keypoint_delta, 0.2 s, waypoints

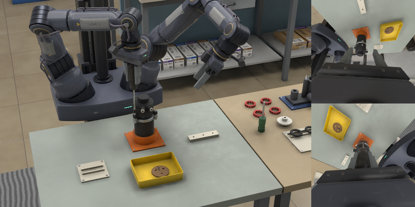R -97 857 1579, 0 100 -1, -81 0 59, 29. L 133 877 1594, -57 82 3, -5 0 -100, 61. Base. Camera 1146, -1 52 85, 100 2 0

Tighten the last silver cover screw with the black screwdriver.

R500500500499500522501500478 L500500500 B500500500
